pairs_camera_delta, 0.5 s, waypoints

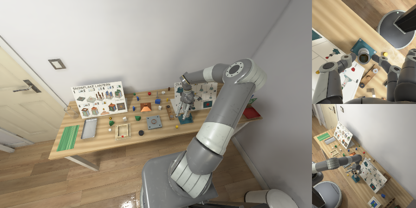R 273 43 950, 22 76 61, -67 57 -47, 45, tips 0 -35 176, 30 123 159, 0 33 178, -30 124 157. Camera 1698, 0 -64 -77

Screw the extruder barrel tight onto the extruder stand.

position x=+2 y=+2 z=+1 rotation rx=+9.2 ry=-21.0 rz=-3.5 grip=+1 thumb thumb_x=+0 thumb_y=-1 thumb_z=+0 index index_x=+0 index_y=+3 index_z=-3 middle middle_x=+0 middle_y=+0 middle_z=+0 ring ring_x=+0 ring_y=-1 ring_z=+0
